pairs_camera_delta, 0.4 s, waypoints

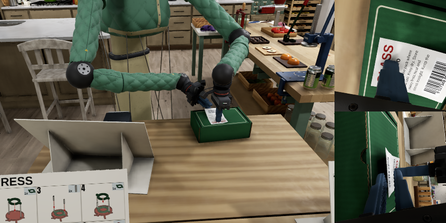R 197 -26 1188, 60 62 -51, 16 -72 -68, 12. L 227 32 1110, 1 87 49, -14 -49 86, 0. Base. Camera 1449, -2 -87 -49

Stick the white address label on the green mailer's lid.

R: position x=-46 y=-36 z=+5 rotation rx=-0.2 ry=+0.1 rz=-0.1 grip=+42 | L: position x=+0 y=+1 z=+2 rotation rx=+0.0 ry=-0.1 rz=+0.0 grip=+15 | base forward=+0 left=+0 turn_left=+0.0
